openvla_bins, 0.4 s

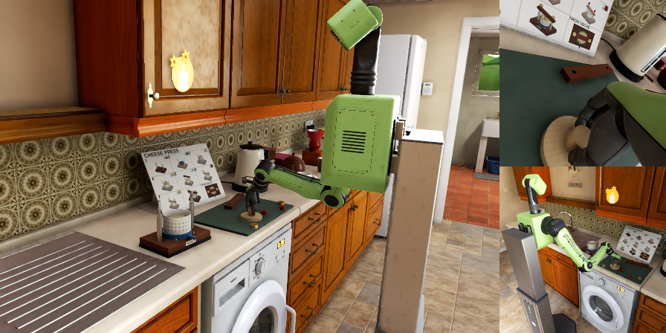R 9 183 1717, -3 97 22, -27 -22 94, 28, tips 15 23 125, 24 68 126, 6 65 126, -10 40 66. Base. Camera 605, 4 -97 -22

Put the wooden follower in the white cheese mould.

128 128 128 128 128 128 28 129 135 127 128 125 128 128 126 127 128 128 125 128 128 128
